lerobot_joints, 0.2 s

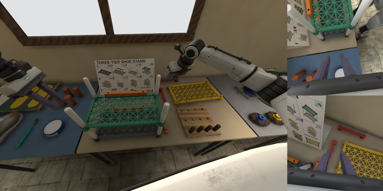R joints 69 54 -63 92 65 -78 31, 604 -328 189, 42 3 -91, 6 -100 0, 36. L joints 71 46 -53 74 86 -105 -76, 529 303 219, -5 -26 -97, -98 20 0, 38. Torso joints 396. Base. Head -15 47. Camera 147 -20 585, 66 -18 -73, -26 -97 0
{"right_j1.pos": 68.7, "right_j2.pos": 54.1, "right_j3.pos": -63.1, "right_j4.pos": 91.5, "right_j5.pos": 65.2, "right_j6.pos": -77.7, "right_j7.pos": 30.6, "right_grip.pos": 28, "left_j1.pos": 71.4, "left_j2.pos": 46.1, "left_j3.pos": -52.9, "left_j4.pos": 74.3, "left_j5.pos": 86.0, "left_j6.pos": -105.4, "left_j7.pos": -76.0, "left_grip.pos": 30, "t1.pos": 396.3, "forward.pos": 0.0, "left.pos": 0.0, "turn_left.pos": 0.0, "pan.pos": -14.9, "tilt.pos": 47.0}

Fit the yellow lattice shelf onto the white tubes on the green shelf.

{"right_j1.pos": 68.3, "right_j2.pos": 50.0, "right_j3.pos": -64.0, "right_j4.pos": 84.3, "right_j5.pos": 60.4, "right_j6.pos": -77.1, "right_j7.pos": 37.2, "right_grip.pos": 28, "left_j1.pos": 71.4, "left_j2.pos": 46.1, "left_j3.pos": -52.9, "left_j4.pos": 74.3, "left_j5.pos": 86.0, "left_j6.pos": -105.4, "left_j7.pos": -76.0, "left_grip.pos": 30, "t1.pos": 396.3, "forward.pos": 0.0, "left.pos": 0.0, "turn_left.pos": 0.0, "pan.pos": -14.9, "tilt.pos": 47.0}
